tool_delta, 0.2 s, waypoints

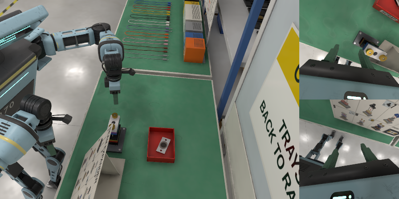R -341 800 545, -1 100 0, 40 1 -92, 70. L -131 849 859, 0 100 -1, 13 -1 -99, 61. Base. Camera 1041, 3 71 71, 100 -4 0

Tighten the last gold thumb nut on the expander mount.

R500500500 L506450500500500500506 B500500500
